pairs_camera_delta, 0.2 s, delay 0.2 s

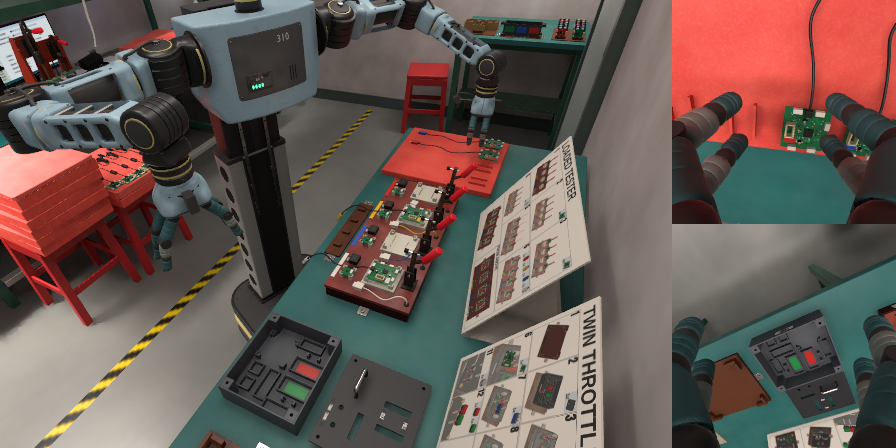R -240 29 688, 5 77 64, 78 -43 46, 112, tips 19 -66 131, 19 66 131, -19 66 131, -19 -66 131. L 448 -278 1252, 2 80 60, 37 -57 74, 59, tips 19 38 131, 19 -38 131, -19 -37 132, -19 38 131. Base. Camera 707, -5 -77 -64

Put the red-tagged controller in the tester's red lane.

R: position x=+0 y=+0 z=+0 | L: position x=+35 y=+9 z=+32 rotation rx=+0.0 ry=+0.3 rz=-0.6 grip=-1 thumb thumb_x=+0 thumb_y=+0 thumb_z=+0 index index_x=+0 index_y=+0 index_z=+0 middle middle_x=+0 middle_y=+0 middle_z=+0 ring ring_x=+0 ring_y=+0 ring_z=+0
